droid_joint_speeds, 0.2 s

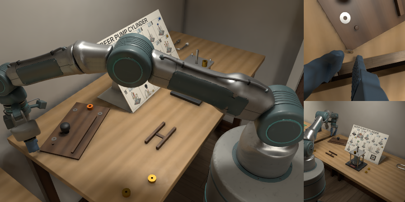R joints -34 64 45 8 77 -40, 615 434 38, -17 5 -98, -94 31 17, 21. Torso joints 125. Base. Camera -65 611 695, 52 -58 -62, -75 -66 0

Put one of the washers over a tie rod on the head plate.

[0.00, -0.09, 0.13, -0.05, -0.07, 0.63, 0.77, 0.000, 0.000, 0.000, 0.00]
